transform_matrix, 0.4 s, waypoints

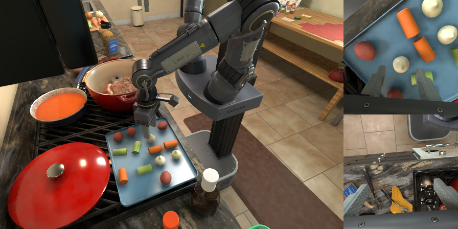R 266 -345 302, 0 0 -100, 0 100 0, 110. L 459 278 65, 0 0 -100, 64 76 0, 50. Base. Camera 575 742 575, -29 -67 -68, -92 40 0
right matrix: -1.000 0.001 -0.002 0.266 0.001 1.000 -0.002 -0.345 0.002 -0.002 -1.000 0.302; gripper: 0.110
left matrix: -0.765 0.644 0.004 0.459 0.644 0.765 0.002 0.278 -0.002 0.004 -1.000 0.065; gripper: 0.050
base: 0.000 0.000 0.000

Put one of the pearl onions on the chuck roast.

right matrix: -1.000 0.001 -0.002 0.266 0.001 1.000 -0.003 -0.345 0.002 -0.003 -1.000 0.302
left matrix: -0.765 0.644 0.003 0.460 0.644 0.765 0.002 0.278 -0.001 0.003 -1.000 0.020
